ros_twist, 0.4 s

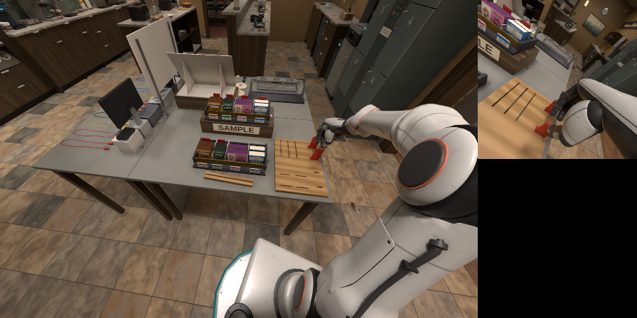R 702 44 138, 4 2 -100, 96 28 4, 19, tips 22 46 177, 34 86 178, 9 86 178, -14 57 94, -30 56 84. Base. Camera 11 188 712, 58 26 -77, 41 -91 0

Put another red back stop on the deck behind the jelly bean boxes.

twist: {linear: {x: 0.006, y: -0.028, z: -0.016}, angular: {x: 0.00, y: 0.00, z: 0.00}}
gripper: {position: 0.019}
thumb: {thumb_x: 0.000, thumb_y: 0.000, thumb_z: 0.000}
index: {index_x: 0.000, index_y: 0.000, index_z: 0.000}
middle: {middle_x: 0.000, middle_y: 0.000, middle_z: 0.000}
ring: {ring_x: 0.000, ring_y: 0.000, ring_z: 0.000}
little: {little_x: 0.000, little_y: 0.000, little_z: 0.000}
cmd_vel: {linear: {x: 0.000, y: 0.000}, angular: {z: 0.000}}
